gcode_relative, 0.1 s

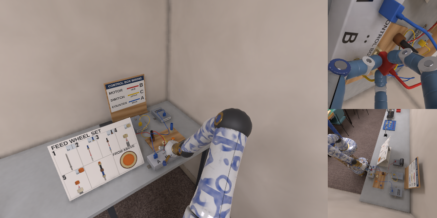R 551 -265 885, 73 -4 -68, 69 0 73, 15, tips 0 -9 144, 17 7 145, -18 7 145. Base. Head -33 35. Camera 14 102 1621, 69 -45 -57, -55 -83 0

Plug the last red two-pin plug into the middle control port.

G91 G1 X0.6 Y0.1 Z-3.5 A0.0 B0.0 C0.4 S0.0
